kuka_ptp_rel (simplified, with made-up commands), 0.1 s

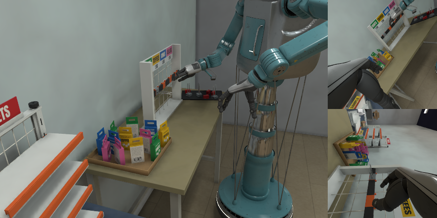R joints 15 25 -59 106 -46 -56 31, 465 -105 247, 70 -37 -61, 66 65 38, 23, tips 15 20 124, 15 74 126, 6 43 74. L joints 33 91 -61 100 122 -35 -60, 359 441 286, 0 0 -100, -71 70 0, 96, tips 15 12 123, 21 -106 124, 4 -106 125. Torso joints 508. Base. Camera 751 1290 703, -13 -91 -40, -99 16 -4

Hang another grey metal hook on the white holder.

R: PTP_REL {A1 -2.13, A2 1.74, A3 1.69, A4 1.78, A5 -0.38, A6 -0.36, A7 3.55}
R: GRIP(23.8)
